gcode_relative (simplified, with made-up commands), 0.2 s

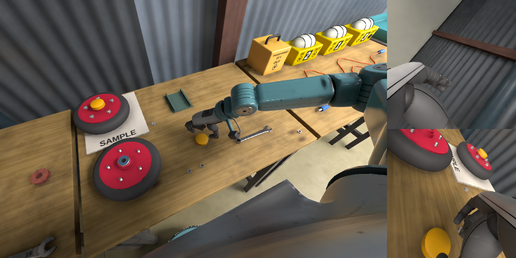R 424 -201 38, -1 0 -100, 70 71 0, 35, tips 15 12 111, 15 81 112, 7 44 74. L 434 438 631, 100 -9 2, -8 -96 -26, 96, tips 15 12 123, 21 -106 124, 4 -106 125. Base. Head -25 54. Camera 134 -31 534, 53 -25 -81, -42 -91 0

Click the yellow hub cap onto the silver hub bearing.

T1 G91 G1 X0.5 Y-1.2 Z-0.6 A0.0 B0.0 C0.0 S35.5
